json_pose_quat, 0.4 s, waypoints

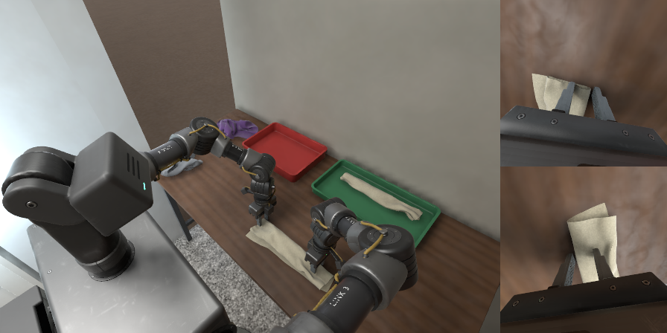R 510 -91 836, -7 -1 -100, -100 -1 7, 35. L 513 187 834, -7 0 -100, 100 1 -7, 34. Base. Camera 98 -310 1755, 44 58 -68, 73 -67 -9
{"right": {"position": [0.510, -0.091, 0.836], "rotation": [0.028, 0.709, -0.704, -0.024], "gripper": 0.035}, "left": {"position": [0.513, 0.187, 0.834], "rotation": [0.023, -0.703, -0.711, 0.025], "gripper": 0.034}, "base": [0.000, 0.000, 0.000]}

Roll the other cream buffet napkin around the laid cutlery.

{"right": {"position": [0.507, -0.091, 0.834], "rotation": [0.023, 0.709, -0.704, -0.020], "gripper": 0.019}, "left": {"position": [0.509, 0.187, 0.831], "rotation": [0.018, -0.703, -0.711, 0.020], "gripper": 0.019}}
